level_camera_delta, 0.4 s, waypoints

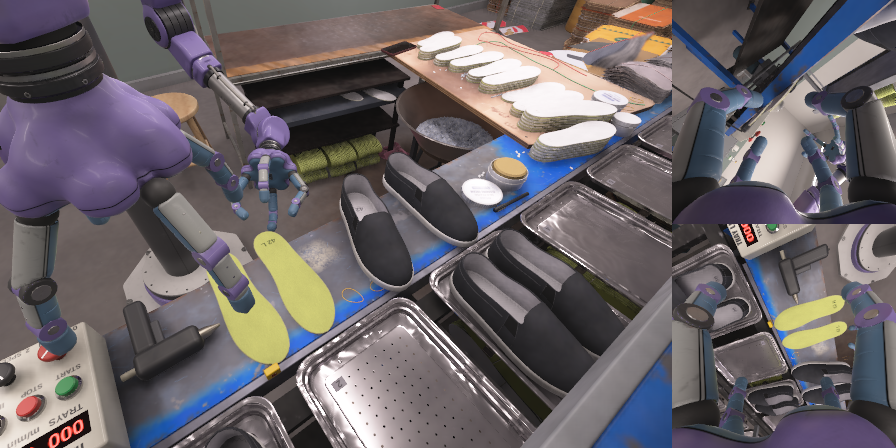R -181 279 214, 0 100 0, 50 0 86, 195, tips 0 -110 179, 109 0 179, 0 109 179, -109 0 179. L -148 537 527, 10 12 -99, 100 0 10, 86, tips 0 53 179, 53 0 179, 0 -53 179, -53 0 179. Camera 564, 1 74 67, 100 -1 0

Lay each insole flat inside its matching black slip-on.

R500500500 L503504467500500500484t500492500i492500500m500508500r508500500
